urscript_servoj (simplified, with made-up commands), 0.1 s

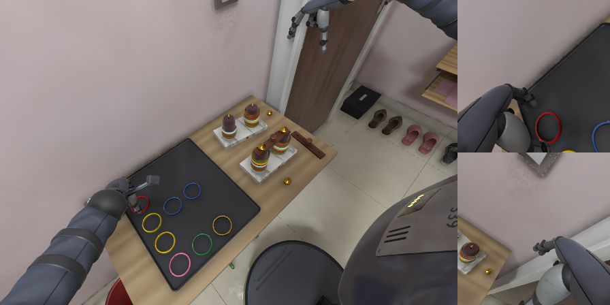R joints 61 69 -43 110 -114 82 -147, 540 -360 323, 0 0 -100, 100 0 0, 96, tips 15 -12 123, 24 105 124, 6 106 125, -10 40 66, -22 39 60. L joints 74 54 -104 91 43 -36 59, 597 297 53, 1 0 -100, -100 9 -1, 64, tips 15 -7 125, 24 -86 126, 6 -87 126, -10 -40 66, -21 -39 60. Torso joints 751. Base. Camera 209 222 645, 45 -35 -82, -65 -76 -3
right: servoj([1.0710, 1.2045, -0.7452, 1.9176, -1.9866, 1.4239, -2.5577])
right: rq_move(0)
right: set_thumb([0.015, -0.012, 0.123])
right: set_index([0.024, 0.105, 0.124])
right: set_middle([0.006, 0.106, 0.125])
right: set_ring([-0.010, 0.040, 0.066])
right: set_little([-0.022, 0.039, 0.060])
left: servoj([1.2901, 0.9508, -1.8150, 1.5808, 0.7555, -0.6362, 1.0253])
left: rq_move(84)
left: set_thumb([0.015, -0.007, 0.125])
left: set_index([0.024, -0.086, 0.126])
left: set_middle([0.006, -0.087, 0.126])
left: set_ring([-0.010, -0.040, 0.066])
left: set_little([-0.021, -0.039, 0.060])
set_torso([0.751])
set_base([0.000, 0.000, 0.0000])

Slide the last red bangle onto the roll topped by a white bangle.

right: servoj([1.0711, 1.2039, -0.7454, 1.9168, -1.9867, 1.4239, -2.5581])
right: set_middle([0.005, 0.106, 0.125])
right: set_little([-0.021, 0.039, 0.060])
left: servoj([1.2751, 0.9422, -1.8118, 1.5692, 0.7416, -0.6294, 1.0347])
left: set_index([0.024, -0.087, 0.126])
left: set_ring([-0.010, -0.041, 0.066])
left: set_little([-0.022, -0.039, 0.059])
set_base([0.000, 0.000, 0.0001])
